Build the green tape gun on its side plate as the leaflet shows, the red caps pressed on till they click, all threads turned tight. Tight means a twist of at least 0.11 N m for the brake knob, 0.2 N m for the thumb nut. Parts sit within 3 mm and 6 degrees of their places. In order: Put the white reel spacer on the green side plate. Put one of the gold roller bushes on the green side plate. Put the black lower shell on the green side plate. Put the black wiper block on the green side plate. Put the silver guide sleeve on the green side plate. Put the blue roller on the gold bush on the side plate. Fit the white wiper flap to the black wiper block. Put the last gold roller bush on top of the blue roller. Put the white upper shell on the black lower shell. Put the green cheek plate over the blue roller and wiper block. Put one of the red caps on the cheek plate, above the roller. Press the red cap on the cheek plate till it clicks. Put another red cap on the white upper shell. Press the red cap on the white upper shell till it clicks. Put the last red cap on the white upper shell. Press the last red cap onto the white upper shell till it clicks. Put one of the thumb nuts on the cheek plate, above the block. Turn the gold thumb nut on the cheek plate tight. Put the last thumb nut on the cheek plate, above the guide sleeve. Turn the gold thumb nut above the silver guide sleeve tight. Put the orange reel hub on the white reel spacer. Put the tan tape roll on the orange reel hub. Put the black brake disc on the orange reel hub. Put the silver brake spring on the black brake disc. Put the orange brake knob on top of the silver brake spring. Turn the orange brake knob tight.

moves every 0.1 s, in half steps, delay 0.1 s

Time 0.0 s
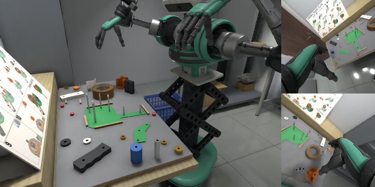C525 R463539478500600500408500461096t515488623i521606624m504606625r487607622l472604602e473514571 L538522394500600500592500540096t515512623i521394624m504394625r487393622l472396602e619534402

hold
B501503500
B505511499
B510523498
B515534497
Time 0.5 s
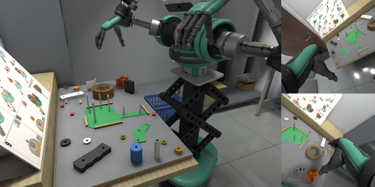C525 R463538477500600499408500461096t515488623i521606624m504606625r487607622l472604602e473514569 L538521392500600499592501539096t515512623i521394624m504394625r487393622l472396602e619534400

B519543496
L501504490 B523551495
B525556495
B526558495
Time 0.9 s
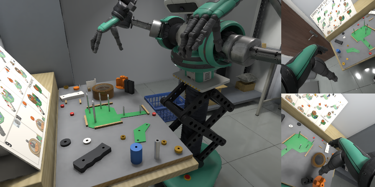C525 R462539452500600500407500462096t515488623i521606624m504606625r487607622l472604602e473514544 L536522366500600500592500538096t515512623i521394624m504394625r487393622l472396602e616534374

B527559495
B526558495
B524553495
B521546496
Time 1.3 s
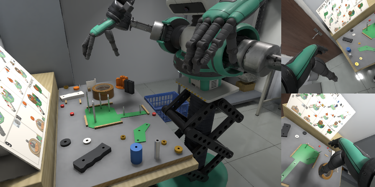C525 R460539429500600500407500464096t515488623i521606624m504606625r487607622l472604602e473514525 L533522343500600500593500537096t515512623i521394624m504394625r487393622l472396602e614534353

B517538497
B512528497
B507516498
hold
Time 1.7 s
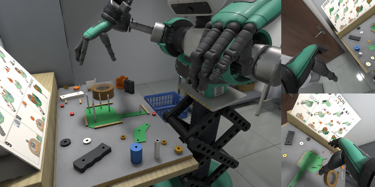C525 R459539414500600500407500464096t515488623i521606624m504606625r487607622l472604602e472514508 L531522327500600501593500536096t515512623i521394624m504394625r487393622l472396602e612534334

hold
hold
hold
hold
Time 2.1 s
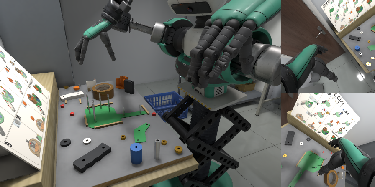C525 R459539415500600500407500465096t515488623i521606624m504606625r487607622l472604602e472514506 L531522328500600500593500536096t515512623i521394624m504394625r487393622l472396602e612534332

hold
hold
hold
hold
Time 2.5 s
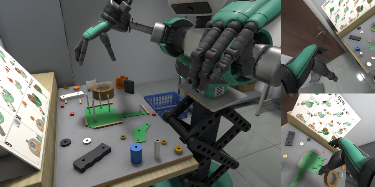C525 R459539414500600500407500464096t515488623i521606624m504606625r487607622l472604602e472514506 L531522327500600500593500536096t515512623i521394624m504394625r487393622l472396602e612534332

Ri498500500m500487500r500495501
Ri496500500m500461491r500472499l501485506
Ri495500500m501443468r501440477l505454502
Rm502452453r502441452l507436478
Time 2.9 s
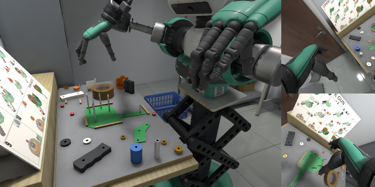C525 R459539414500600500407500464084t515488623i518606624m504568616r486576620l473587609e472514506 L531522327500600500593500536096t515512623i521394624m504394625r487393622l472396602e612534332

Ri498500500m502476459r504464447l506451454
Rm501494478r502491466l504479458
Rl501499476
Rr500501497l501501495
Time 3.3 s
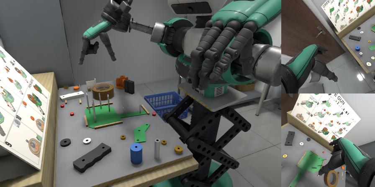C525 R459539414500600500407500464072t515488623i516605624m506544575r490540567l478538563e472514506 L531522327500600500593500536096t515512623i521394624m504394625r487393622l472396602e612534332

Rr500500499l501500498
R502502500498500498500r500500499l501500498
R506506497497502494500l500500499
R511510493495502488500l500501499
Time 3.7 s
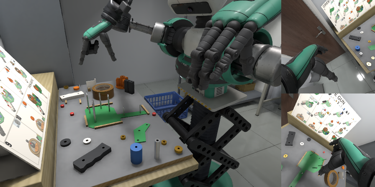C525 R460539414502600499406501465072t515488623i516605624m506544575r490540566l479538560e472514506 L531522327500600500593500536096t515512623i521394624m504394625r487393622l472396602e612534332

R517514491494504481500e498506498
R521516490490506475500e498508502
R527518486487508469500e498508500
R532518483485510463500e496516500
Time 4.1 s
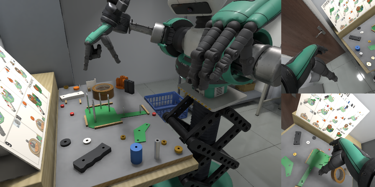C525 R464542412516598493406513468072t515488623i516605624m506544575r490540566l479539560e472516506 L531522327500600500593500536096t515512623i521394624m504394625r487393622l472396602e612534332

R538518483486514457500e496518502
R544516480484516448500e496520502
R546510478483520442500e496522504
R548504476483524438500e496524504
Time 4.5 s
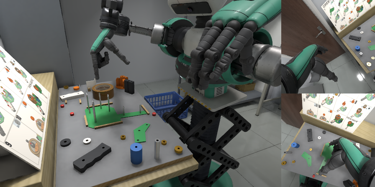C525 R474546407547586479413542475072t515488623i516605624m506544575r490540566l479539560e471519506 L531522327500600500593500536096t515512623i521394624m504394625r487393622l472396602e612534332

R548496474484526430500e496526504
R549484472484528424500e496530502
R545472472487532419500e496534502
R536460473491534413500e497532506
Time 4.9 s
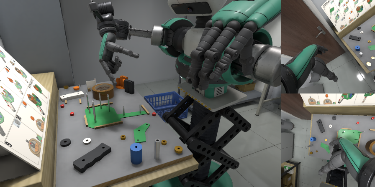C525 R485542400577549458441579483072t515488623i516605624m506544575r490540566l479539560e470525507 L531522327500600500593500536096t515512623i521394624m504394625r487393622l472396602e612534332

R526450474494534407500e497534506
R512438475494534403500e499536510
R498428478495532399500e501538514
R481420482493530397500e501538514
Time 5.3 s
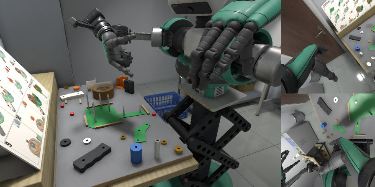C525 R490528394577492437501599488072t515488623i516606624m506544575r490540566l479539560e470532508 L531522327500600500593500536096t515512623i521394624m504394625r487393622l472396602e612534332

R467418489491528397500e502540518
R448418494491526397500e504538520
R430422500489526399500e506534525
R413436507488530401500e508534529
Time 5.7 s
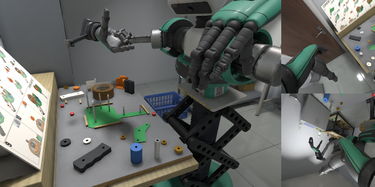C525 R480509391536443426566572477072t515488623i516606624m506544575r490540566l479539560e470539512 L531522327500600500593500536096t515512623i521394624m504394625r487393622l472396602e612534332

R400454514490532403500e509534533
R394476519494532407500e511532535
R390504523502532408500e513530537
R392532523510532409500e515528537
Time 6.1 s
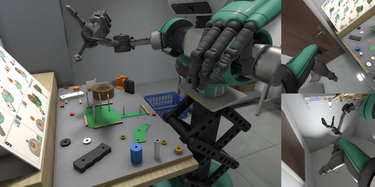C525 R456500394474436427589513456072t515488623i516606624m506544575r490540566l479539560e472545518 L531522327500600500593500536096t515512623i521394624m504394625r487393622l472396602e612534332

R399562526516530411500e515524537
R407588530524528412500e517522538
R417606537532528410500
R430612546538526413500e515510535
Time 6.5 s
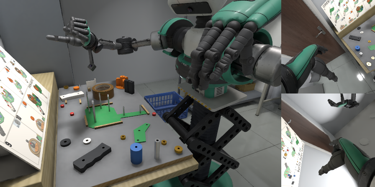C525 R433517399429481432570467437072t515488623i516606624m506544575r490540566l479539560e475550526 L531522327500600500593500536096t515512623i521394624m504394625r487393622l472396602e612534332

R445610556539522419500e513502533
R459596563538518429500e512498529
R466578571538518435500e510496523
R473564578535516441500e508492521
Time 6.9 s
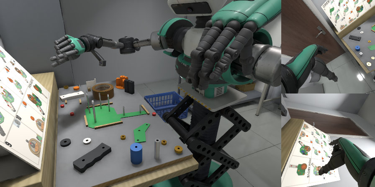C525 R421544414428548450532458415072t515488623i516606624m506544575r490540566l479539560e478551534 L531522327500600500593500536096t515512623i521394624m504394625r487393622l472396602e612534332

R483546583533514447500e508488521
R493534584530514450500e507488517
R501524582528512452500e505488514
R509518579526510456500e505488514
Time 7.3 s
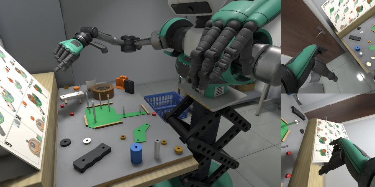C525 R419552430445577468512469406072t515488623i516606624m506544575r490540566l479539560e480549537 L531522327500600500593500536096t515512623i521394624m504394625r487393622l472396602e612534333

R513510577524508460500e505488512
R520502572521504462500e505488510
R524498568519504463500e503490508
R525496562517502469500e503492508
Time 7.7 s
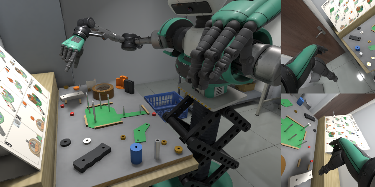C525 R424555447470594483501483402072t515488623i516606624m506544575r490540566l479539560e481546541 L531522327500600500593500536096t515512623i521394624m504394625r487393622l472396602e612534333

R525494556514500473500e503492508
R524490550514500475500e501492506
R522490544512500479500e502494504
R521490538510500483500
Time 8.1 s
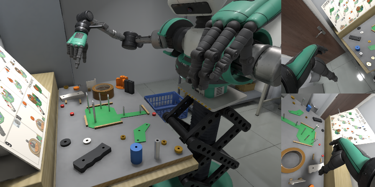C525 R430554459489599493498493400072t515488623i516606624m506544575r490540566l479539560e482545543 L531522327500600500593500536096t515512623i521394624m504394625r487393622l472396602e612534332

R517490532507498485500
R514494523507498489500
R509496517505500492500
R505498510502500496500
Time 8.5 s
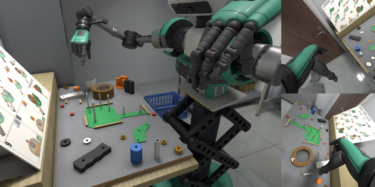C525 R434552466499600499499499400072t515488623i516606624m506544575r490540566l479539560e483543544 L531522327500600500593500536096t515512623i521394624m504394625r487393622l472396602e612534333

R502498504
hold
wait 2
Li499500500m500505500r500501500
Li497500500m500529496r500518501l500505503
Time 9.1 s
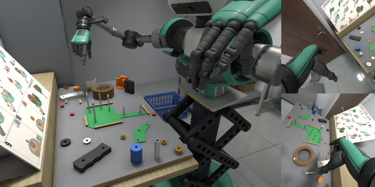C525 R434552467499600499499499400072t515488623i516606624m506544575r490540566l479539560e483543544 L531522327500600500593500536096t515512623i521394624m504394625r487393622l472396602e612534333

Li495500500m501554477r501547490l503533506
Li495500500m502554460r502563461l507560489
Lm502533455r502546449l507559460
Lm501511470r501520456l502532454
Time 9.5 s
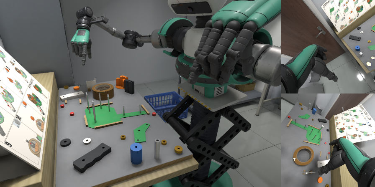C525 R434552467499600499499499400072t515488623i516606624m506544575r490540566l479539560e483543544 L531522327500600500593500536077t515512623i517395624m505445605r488440611l476429608e612534333

Ll501506468
Lr501500494l500498490
Lr501500498l501500498
Ll501500498
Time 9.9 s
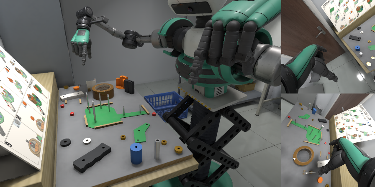C525 R434552467499600499499499400072t515488623i516606624m506544575r490540566l479539560e483543544 L531522327500600500593500536072t515512623i515395624m506456575r490460567l479461561e612534333

hold
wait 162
L489510507t500497501i500508502
L477522516502500500500t500492502i500514502
L460536525504502502500t500489501i500516497
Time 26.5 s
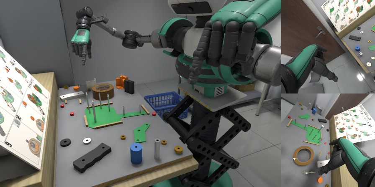C525 R434552467499600499499499400072t515488623i516606624m506544575r490540566l479539560e483543544 L529523328500600500593500536069t515511623i515399625m506456575r490460567l479461560e612534332

L447546534506502503500t500488501i500512494
L436556541508502503500t500490498i500510487
L430562544508502503500t500491493i501511485
L430564546508502503500t500489487i501511489
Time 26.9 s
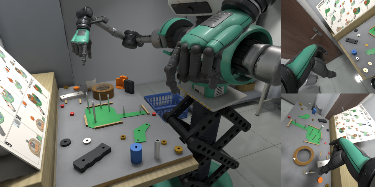C525 R434552467499600499499499400072t515488623i516606624m506544575r490540566l479539560e483543544 L519532334499600504594500535047t515498625i515415619m506456575r490460567l479461560e610534332

L430562546508502505500t500489484i501510495
L430564546508502505500t500490488i500502499
L428564546508502505500t501489493i500504499
L428564546508502505500t500496499i501506498m500500498r500500499l500500499
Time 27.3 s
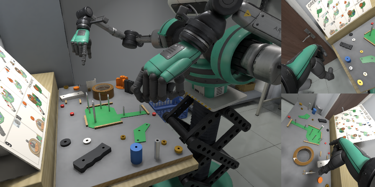C525 R434552467499600499499499400072t515488623i516606624m506544575r490540566l479539560e483543544 L502547345497599510594500533026t516483608i516427608m506456575r490460567l479461560e602531329

R500500500500500498500e500502500 L428564544508502505500t500499499i500502500m500500499e453478490
Re498504496 L428564544508502505500t501498500e446470493
L430560544508502505500t500499499i500501500e440466497
L430564546508502503500t501492498i502509497m500500498r500499498l500500499
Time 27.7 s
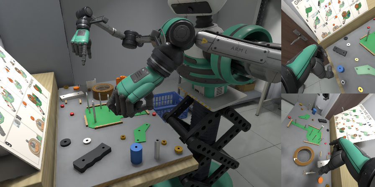C525 R434552466500600499499499400072t515488623i516606624m506544575r490540566l479539560e483544544 L486561355495599515595500531021t516479607i517430608m506456574r490460566l479461559e590525327

L428562544508502505500t500499500i500499500m500500501r500500501l500500501
L428564546508502505500i499497501l500500501e421466507
L428564546508502505500e414460515
L428562544508502505500t500501500e408466522
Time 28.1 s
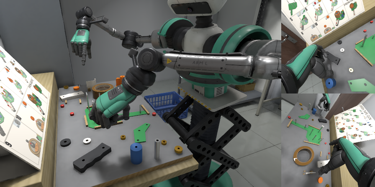C525 R434552466500600499499499400072t515488623i516606624m506544575r490540566l479539560e483544544 L473573364494598520596499529017t517476606i517431607m506456574r491460566l479461560e577520328

L428564544508502503500e405466530
L430564542508500503500e405476536
L434562539506500504500
L455560528504500504500
